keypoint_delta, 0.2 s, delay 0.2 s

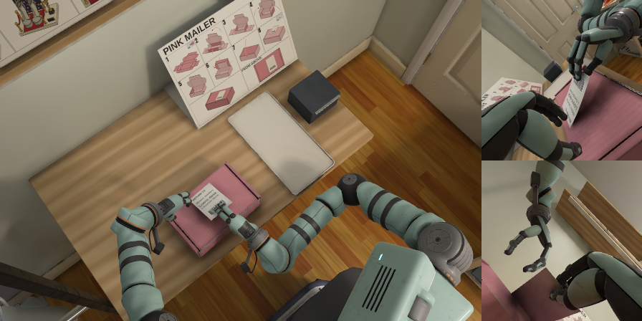R -59 1239 345, -63 42 66, -36 -90 23, 0, tips 13 35 104, 17 44 104, 3 43 105. L -166 1240 344, 10 99 10, -68 15 -72, 36, tips 13 -15 104, 17 -64 105, 3 -64 105. Base. Camera 2222, 0 93 37, 100 0 0

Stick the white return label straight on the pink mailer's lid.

R498501503514530485510533489t499508497i499494498m501494497 L542506540487497488489505487t500500500i500500500 B500500500
